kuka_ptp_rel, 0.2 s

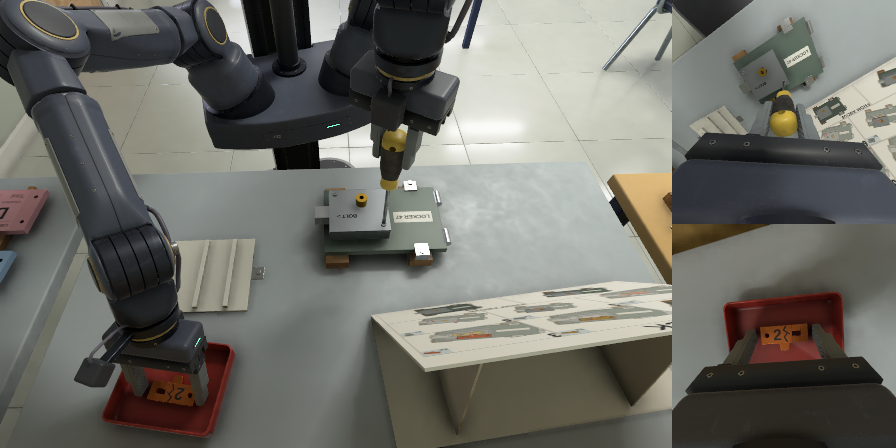R joints 22 56 29 63 113 -52 48, 692 -327 19, 38 -17 -91, -41 -91 0, 80. L joints -21 43 11 57 -25 92 -16, 538 45 229, -3 3 -100, 74 67 0, 33. Torso joints 421. Base. Camera 870 -126 582, -56 15 -82, 28 96 -2

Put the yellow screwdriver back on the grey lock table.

R: PTP_REL {A1 -0.39, A2 -2.45, A3 1.25, A4 -0.17, A5 1.52, A6 -2.68, A7 -1.41}
L: PTP_REL {A1 0.00, A2 -0.03, A3 0.00, A4 0.05, A5 0.00, A6 -0.02, A7 0.01}
L: GRIP(23.6)
